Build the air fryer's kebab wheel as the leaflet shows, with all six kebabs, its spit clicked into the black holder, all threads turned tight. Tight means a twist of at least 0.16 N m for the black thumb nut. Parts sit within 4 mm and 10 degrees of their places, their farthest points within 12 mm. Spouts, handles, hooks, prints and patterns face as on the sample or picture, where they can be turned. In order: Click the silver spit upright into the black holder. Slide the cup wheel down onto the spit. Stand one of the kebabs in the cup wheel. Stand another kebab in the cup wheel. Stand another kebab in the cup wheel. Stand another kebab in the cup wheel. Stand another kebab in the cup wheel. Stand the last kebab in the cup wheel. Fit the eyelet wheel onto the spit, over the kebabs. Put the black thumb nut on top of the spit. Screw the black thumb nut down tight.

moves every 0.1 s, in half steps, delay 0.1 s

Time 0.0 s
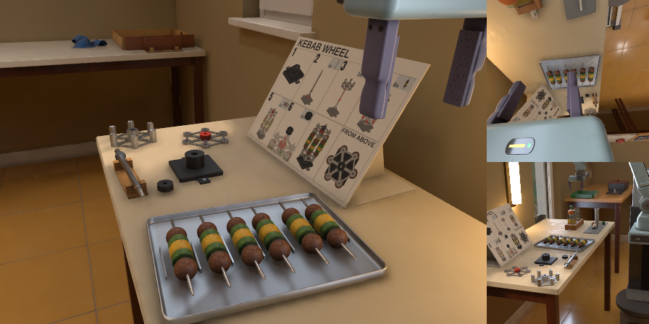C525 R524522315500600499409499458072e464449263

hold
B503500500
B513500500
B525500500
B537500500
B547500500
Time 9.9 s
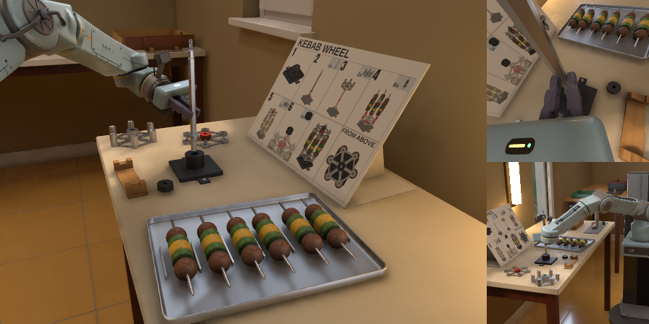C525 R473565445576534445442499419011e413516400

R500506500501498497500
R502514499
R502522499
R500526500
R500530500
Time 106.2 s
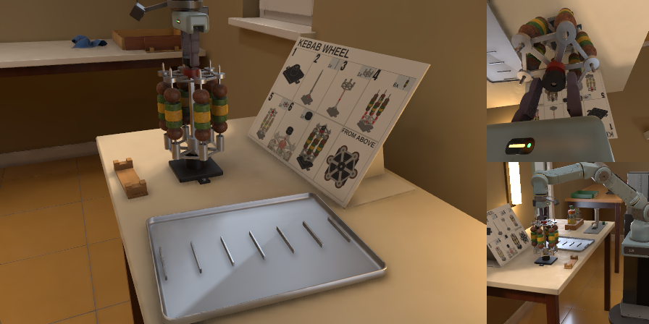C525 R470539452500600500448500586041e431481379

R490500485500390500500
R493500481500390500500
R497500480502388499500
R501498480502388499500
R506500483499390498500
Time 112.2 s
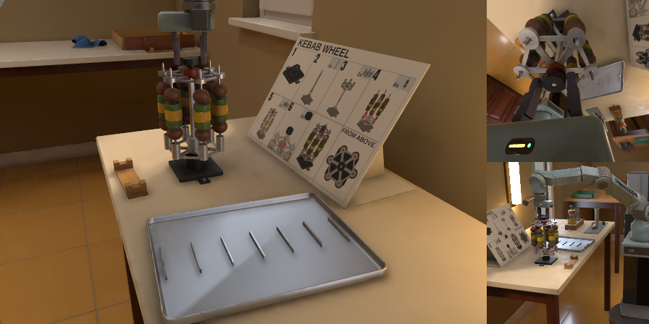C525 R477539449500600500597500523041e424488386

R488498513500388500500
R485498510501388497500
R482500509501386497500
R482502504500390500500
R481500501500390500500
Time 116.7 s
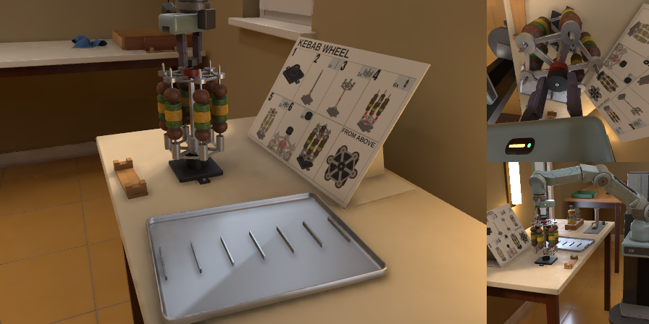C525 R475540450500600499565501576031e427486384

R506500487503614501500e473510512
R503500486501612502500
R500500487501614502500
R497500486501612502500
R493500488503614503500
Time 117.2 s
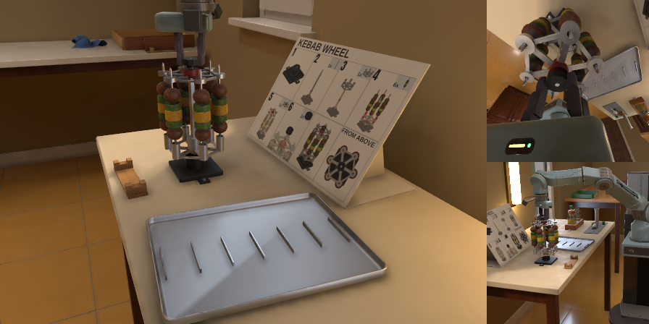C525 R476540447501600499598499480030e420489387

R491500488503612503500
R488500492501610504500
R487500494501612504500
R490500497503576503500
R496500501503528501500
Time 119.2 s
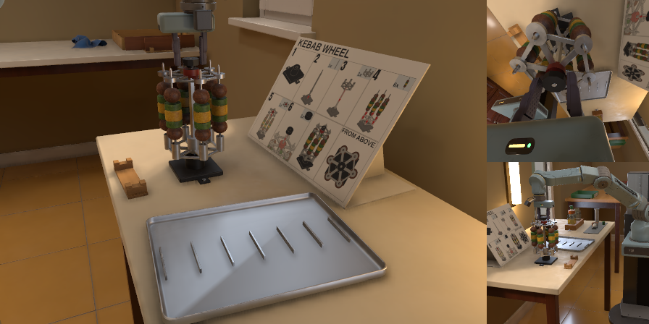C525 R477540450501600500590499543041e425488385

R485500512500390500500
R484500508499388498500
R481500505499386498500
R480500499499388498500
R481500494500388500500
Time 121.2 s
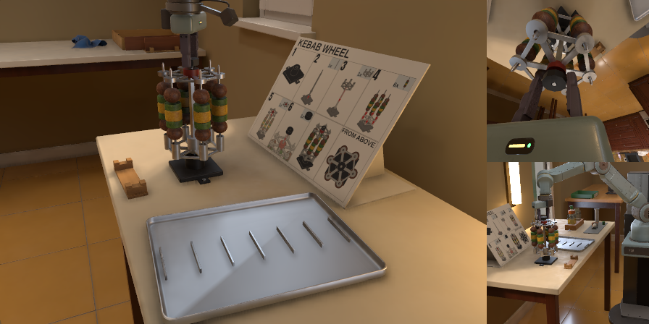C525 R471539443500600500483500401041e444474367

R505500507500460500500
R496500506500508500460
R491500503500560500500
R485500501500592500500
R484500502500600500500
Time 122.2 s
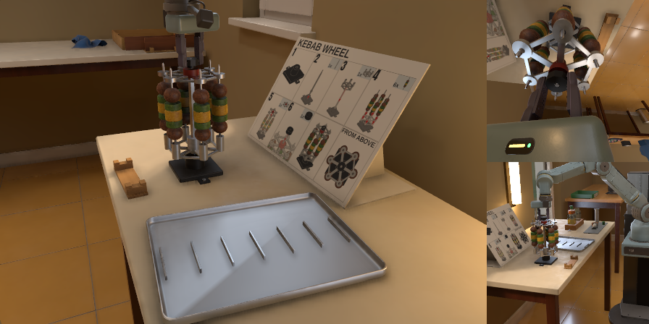C525 R470540445500600499423500436031e438474370

R496500517501608502500
R498500518501612502500
R502500516501614502500
R504500518501614502500
R507500514501612502500
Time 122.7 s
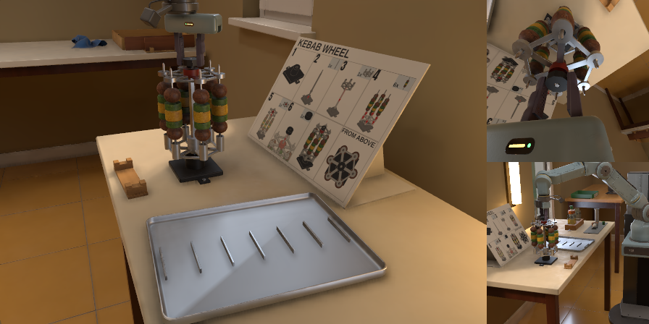C525 R469540449501600499406501535031e432478376

R511500513503612503500
R514500510503610503500
R515500507503612503500
R517500504503614501500
R517500500503616501500
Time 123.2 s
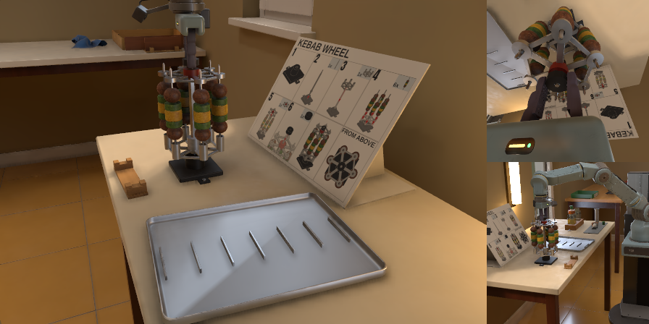C525 R471540451501600499484501599031e429483381

R516500496503612501500e484514514
R515500494503612501500
R512500491503614501500
R511500489503614501500
R506500487503612501500
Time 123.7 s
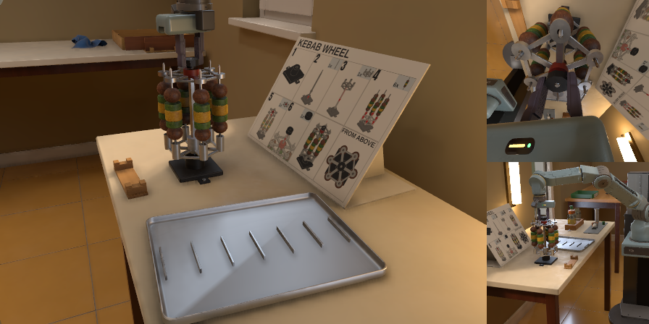C525 R475540450500600499580500560031e425487385

R503500486503614501500
R501500485501612502500
R497500486501612502500
R493500488503614501500
R491500488503612503500
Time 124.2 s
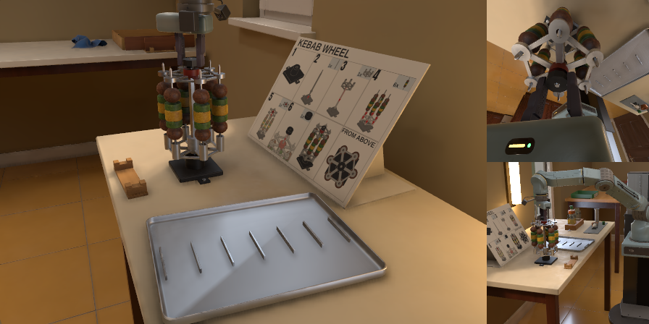C525 R476540446501600499591499459031e418490388

R488500492503610503500e466528519
R487500494501608504500
R490500497503576503500
R496500501503528501500
hold
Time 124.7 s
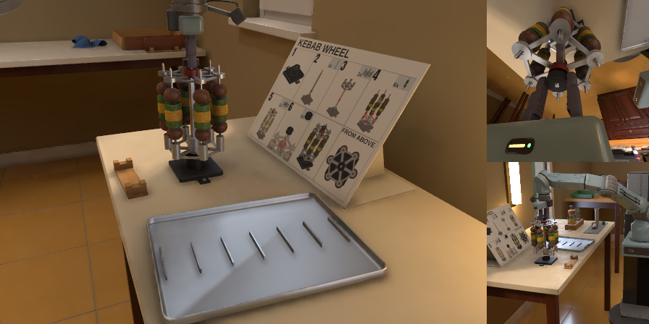C525 R473540443501600499519499402031e410497392

hold
R499500498503500501510
R502500495503494501500e494504502
R507498495502466499500e501502502
R511500502500436500500
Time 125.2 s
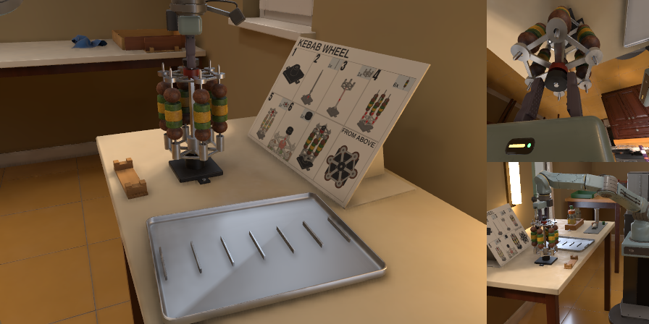C525 R473540443500600500519500402041e409498393

R513500506500420500500
R513500506502420499500
R510500509501420497500
R508500510499426498500
R501500508500454500500
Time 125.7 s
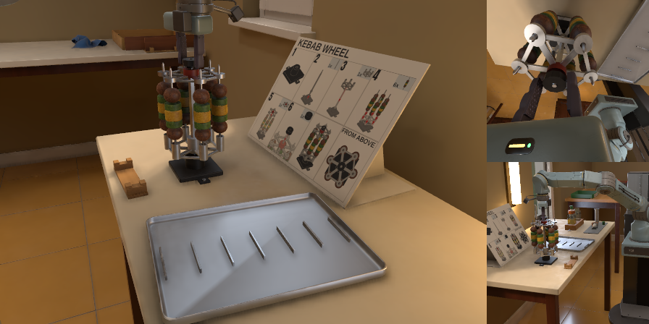C525 R476540444500600500578500437041e415493390

R495500504500490500460
R491500499500534500500
R492500495501568502500
R491500493501580502500
R492500495499576503500
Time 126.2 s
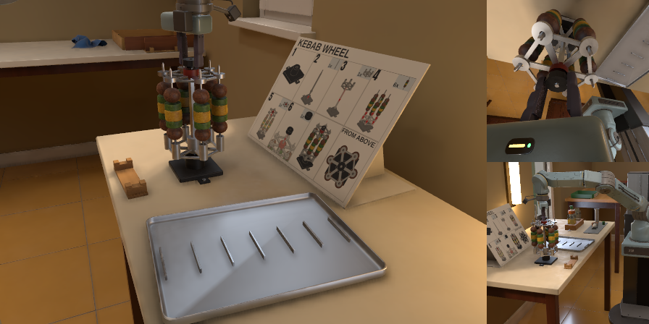C525 R475540445500600500574500433031e414493390

R492500496501550502500
R495500498501520502500
hold
hold
R495500498501504502514
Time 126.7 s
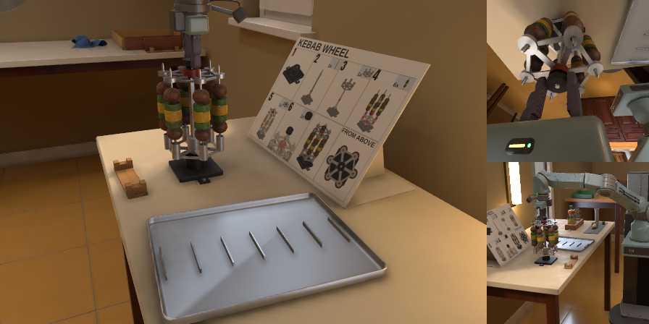C525 R475540444501600500547500412032e412496392

hold
R494500496
R496498495498502501533
R499484498
R501468497
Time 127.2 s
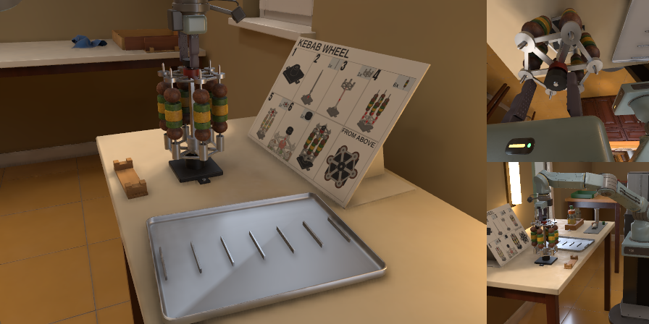C525 R474539443501600499545499411058e411496391

R495450487
R491442476
R482452451
R474468429
R471476421
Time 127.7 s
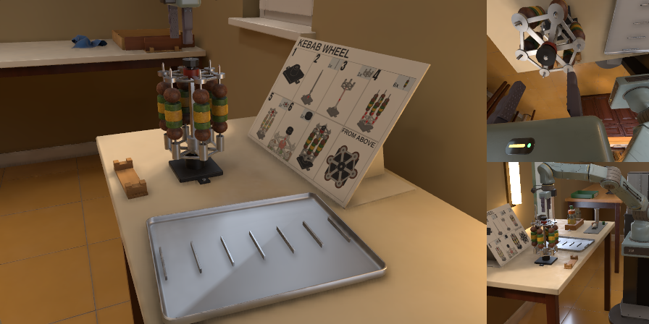C525 R471527435500600500545499411072e409487386

R473482422501500502500
R480488441
R486492463
R494496483
hold
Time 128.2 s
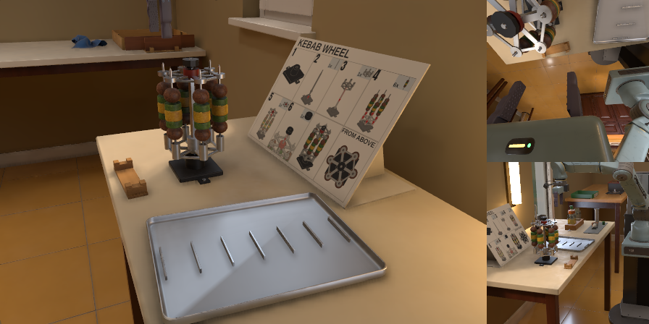C525 R466523420500600500545500411072e397477377

hold
hold
hold
hold
hold
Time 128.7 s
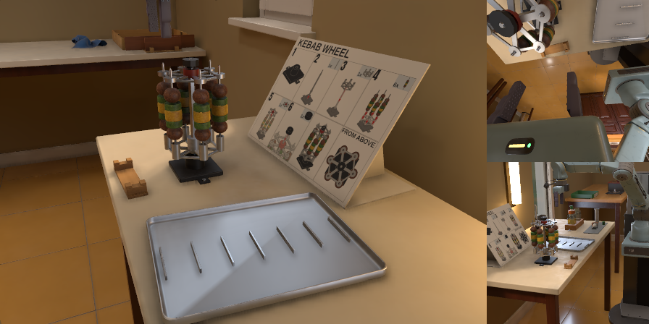C525 R466522420500600500545500411072e396476377

hold
hold
hold
hold
hold
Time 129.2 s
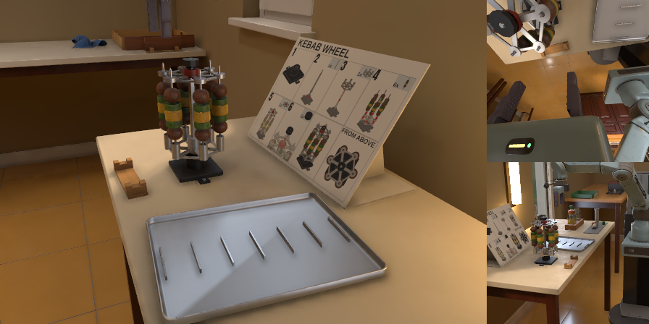C525 R466522420500600500545500411072e396476377

done
